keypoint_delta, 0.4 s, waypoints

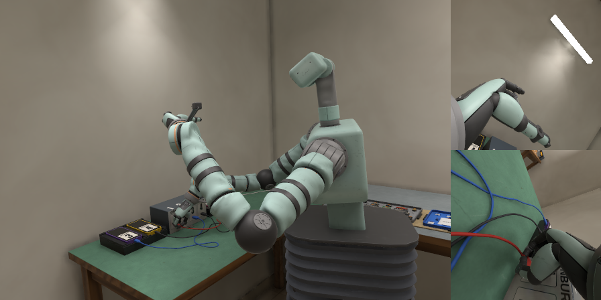R -215 538 1330, -26 94 22, -64 0 -77, 0, tips 16 30 89, 16 42 91, 6 36 57. L -130 70 1045, 35 -5 93, 92 21 -34, 61, tips 13 11 103, 13 -89 104, 5 -37 63. Base. Camera 566, -1 17 99, 100 5 0

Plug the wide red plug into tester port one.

R493500508500500501500500501t501517491i503485488m500500496 L499500501496499503504502500t500500500i501500500m500501501 B500500499
